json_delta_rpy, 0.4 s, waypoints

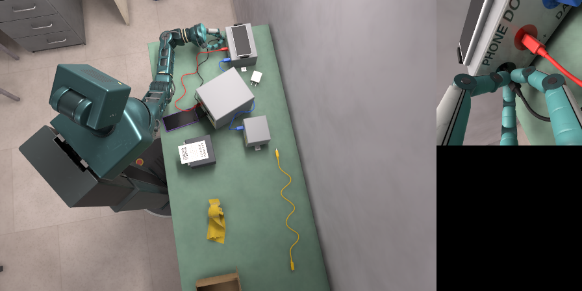R 634 184 46, 72 -51 -47, -37 29 -88, 4, tips 0 -7 148, 10 6 150, -11 7 150. Base. Camera 100 -339 1253, 14 14 -98, 71 -71 0

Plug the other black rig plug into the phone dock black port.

{"arm": {"position": {"x": 3.6, "y": -2.1, "z": 0.2}, "grip": 0.17, "thumb": {"thumb_x": -1.0, "thumb_y": 4.9, "thumb_z": -2.2}, "index": {"index_x": -40.0, "index_y": -16.0, "index_z": -40.0}, "middle": {"middle_x": 40.0, "middle_y": -14.0, "middle_z": -36.0}}}
